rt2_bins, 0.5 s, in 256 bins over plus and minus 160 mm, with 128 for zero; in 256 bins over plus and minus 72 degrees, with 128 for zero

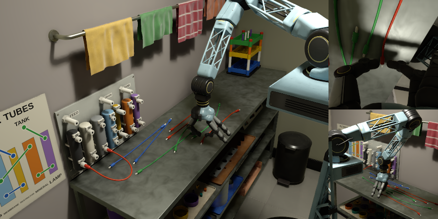R 531 111 35, -3 -1 -100, -92 -39 3, 17, tips 0 -21 158, 30 125 157, 0 19 160, -30 119 162. Base. Camera -222 1161 867, 62 -64 -46, -73 -68 -4

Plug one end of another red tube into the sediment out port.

0 131 123 104 129 125 128 243 128 132 128 128 128 128 128 124 128 128 128 128 128 128 128
